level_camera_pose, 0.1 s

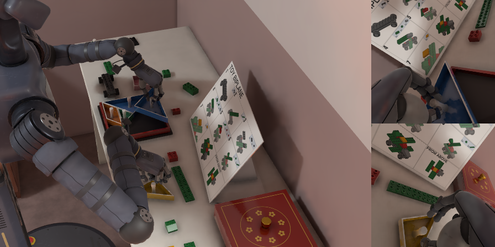R -91 1229 1105, 0 100 0, 100 0 -1, 36, tips 15 22 124, 24 72 126, 6 72 126, -10 40 66, -21 39 59. L -117 1210 1490, 1 100 -1, -92 2 39, 6, tips 15 -35 124, 24 -56 125, 6 -57 125, -10 -42 56, -22 -42 51. Camera 1304, 1 67 75, 100 -1 0
R477807526500600500600500499036t500500500i500500500m500500500r500500500l500500500 L471803623501600499408502539006t500500500i500500500m500500500r500500500l500500500

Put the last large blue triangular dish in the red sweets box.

Rr500500499l500500499 L470804623506600497408506538000t501488496i498506497m500505497r499500500
